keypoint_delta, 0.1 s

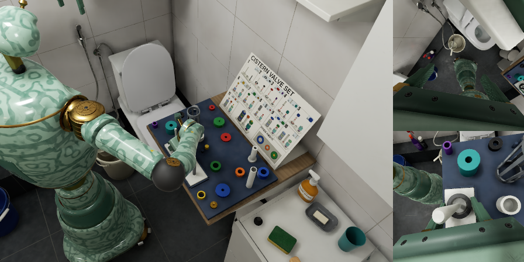R -73 1057 749, -30 88 36, 77 0 64, 57. L -528 723 1227, 0 100 0, 87 0 -50, 110. Base. Camera 1115, 1 79 61, 100 -1 0

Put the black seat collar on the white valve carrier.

R499508500504501504497501497 L500500500 B500500500
